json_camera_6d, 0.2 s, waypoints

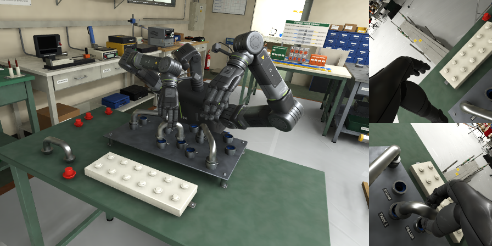R -50 4 937, -9 90 42, 7 43 -90, 18, tips 15 28 124, 23 61 125, 6 61 125, -10 43 55, -22 42 51. L 98 -43 759, -8 90 43, 66 -27 70, 96, tips 15 12 123, 21 -106 124, 4 -106 125, -13 -107 122, -28 -104 102. Base. Camera 1411, 8 -90 -43
{"right": {"position": [-0.050, 0.004, 0.937], "rotation": [0.994, 0.049, 0.099, 0.068, 0.431, -0.900], "gripper": 0.018, "thumb": [0.015, 0.028, 0.124], "index": [0.023, 0.061, 0.125], "middle": [0.006, 0.061, 0.125], "ring": [-0.010, 0.043, 0.055], "little": [-0.022, 0.042, 0.051]}, "left": {"position": [0.098, -0.043, 0.759], "rotation": [-0.750, -0.340, 0.568, 0.657, -0.274, 0.703], "gripper": 0.096, "thumb": [0.015, 0.012, 0.123], "index": [0.021, -0.106, 0.124], "middle": [0.004, -0.106, 0.125], "ring": [-0.013, -0.107, 0.122], "little": [-0.028, -0.104, 0.102]}, "base": [0.000, 0.000, 0.000]}

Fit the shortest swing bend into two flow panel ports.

{"right": {"position": [-0.045, 0.006, 0.938], "rotation": [0.994, 0.043, 0.097, 0.069, 0.429, -0.901], "gripper": 0.003, "thumb": [0.017, 0.043, 0.120], "index": [0.022, 0.053, 0.123], "middle": [0.006, 0.054, 0.122], "ring": [-0.010, 0.043, 0.056], "little": [-0.022, 0.042, 0.051]}, "left": {"position": [0.097, -0.043, 0.759], "rotation": [-0.750, -0.341, 0.567, 0.656, -0.274, 0.703], "gripper": 0.096, "thumb": [0.015, 0.012, 0.123], "index": [0.021, -0.106, 0.124], "middle": [0.004, -0.106, 0.125], "ring": [-0.013, -0.107, 0.122], "little": [-0.028, -0.104, 0.102]}, "base": [0.000, 0.000, 0.000]}
